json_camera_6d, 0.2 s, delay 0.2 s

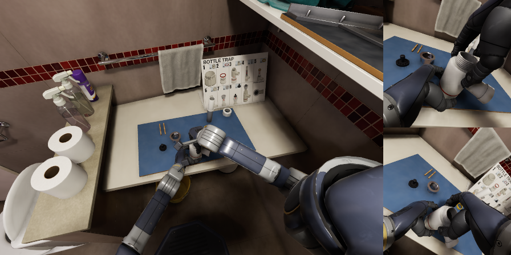R 18 80 695, 1 62 79, -28 -75 60, 52, tips 15 12 124, 24 79 125, 6 80 125, -10 43 56, -22 42 51. L 20 131 759, 74 2 68, 48 69 -54, 52, tips 16 -13 124, 24 -79 125, 6 -81 125, -10 -43 56, -22 -42 51. Base. Head -14 52. Camera 1520, 0 -61 -79
{"right": {"position": [0.018, 0.080, 0.695], "rotation": [-0.960, 0.228, -0.163, -0.280, -0.752, 0.597], "gripper": 0.052, "thumb": [0.015, 0.012, 0.124], "index": [0.024, 0.079, 0.125], "middle": [0.006, 0.080, 0.125], "ring": [-0.010, 0.043, 0.056], "little": [-0.022, 0.042, 0.051]}, "left": {"position": [0.020, 0.131, 0.759], "rotation": [0.477, -0.723, -0.499, 0.481, 0.690, -0.541], "gripper": 0.052, "thumb": [0.016, -0.013, 0.124], "index": [0.024, -0.079, 0.125], "middle": [0.006, -0.081, 0.125], "ring": [-0.010, -0.043, 0.056], "little": [-0.022, -0.042, 0.051]}, "base": [0.000, 0.000, 0.000], "head": [-0.246, 0.908]}

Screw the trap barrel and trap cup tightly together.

{"right": {"position": [0.020, 0.081, 0.696], "rotation": [-0.894, -0.340, 0.293, 0.449, -0.695, 0.562], "gripper": 0.037, "thumb": [0.019, 0.050, 0.114], "index": [0.022, 0.060, 0.122], "middle": [0.006, 0.061, 0.120], "ring": [-0.010, 0.042, 0.056], "little": [-0.021, 0.041, 0.051]}, "left": {"position": [0.020, 0.131, 0.760], "rotation": [0.477, -0.723, -0.499, 0.481, 0.690, -0.540], "gripper": 0.037, "thumb": [0.018, -0.050, 0.115], "index": [0.022, -0.060, 0.121], "middle": [0.005, -0.063, 0.120], "ring": [-0.010, -0.044, 0.056], "little": [-0.021, -0.041, 0.052]}, "base": [0.000, 0.000, 0.000], "head": [-0.243, 0.908]}
